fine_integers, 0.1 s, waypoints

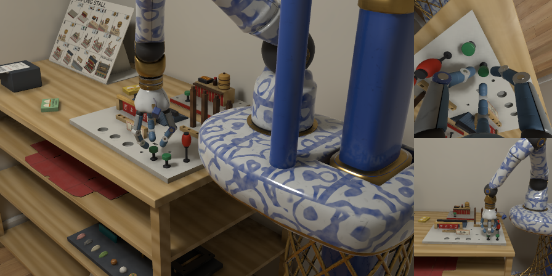R 370 129 69, 0 -1 -100, 88 47 0, 33, tips 0 -25 147, 21 12 147, -21 12 147. Base. Camera -579 870 647, 64 -63 -43, -70 -72 1
36991,12891,6942,16105,26921,-107,3292,0,-2464,14666,2123,1209,14692,-2099,1226,14690,0,0,0

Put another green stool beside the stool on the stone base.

36960,12933,6728,16111,26941,-16,3317,0,-2513,14691,2128,1219,14688,-2118,1246,14696,20,7,4
